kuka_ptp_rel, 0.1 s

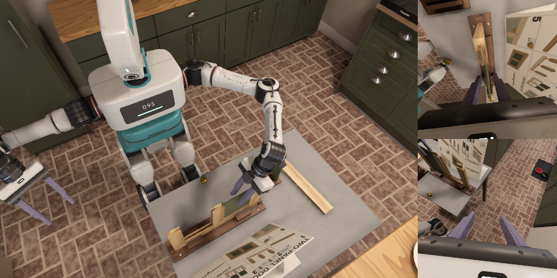R joints 142 99 -100 120 -74 96 4, 372 -394 352, 49 24 -84, 42 -91 -2, 74. L joints 94 41 -86 76 112 -81 -53, 555 162 219, 2 -44 -90, 100 4 0, 35. Torso joints 334. Base. Camera 848 -90 1171, -50 24 -83, 46 89 -2

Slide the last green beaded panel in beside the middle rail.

L: PTP_REL {A1 1.55, A2 -0.35, A3 0.93, A4 -0.76, A5 0.48, A6 -2.03, A7 0.80}
